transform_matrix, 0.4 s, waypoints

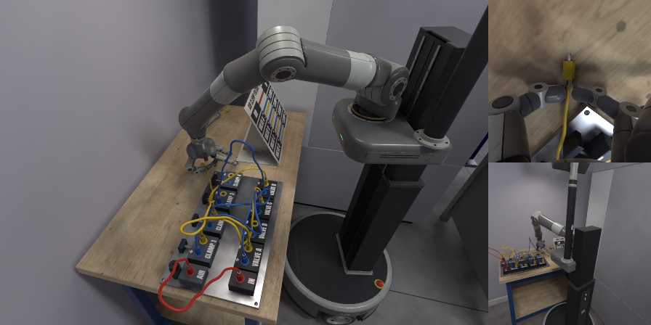R 655 -10 9, -1 -14 -99, -89 -46 7, 7, tips 0 -18 156, 30 123 158, 0 13 157, -30 123 158. Base. Camera 430 793 747, 6 -76 -65, -100 -6 -2
matrix: 0.462 -0.887 -0.005 0.655 -0.879 -0.457 -0.139 -0.010 0.121 0.069 -0.990 0.009; gripper: 0.007; thumb: 0.000 -0.018 0.156; index: 0.030 0.123 0.158; middle: 0.000 0.013 0.157; ring: -0.030 0.123 0.158
base: 0.000 0.000 0.000

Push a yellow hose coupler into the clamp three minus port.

matrix: 0.462 -0.887 -0.004 0.654 -0.879 -0.457 -0.139 -0.010 0.122 0.068 -0.990 0.005; gripper: 0.000; thumb: 0.000 -0.015 0.156; index: 0.030 0.122 0.159; middle: 0.000 0.010 0.158; ring: -0.030 0.122 0.159
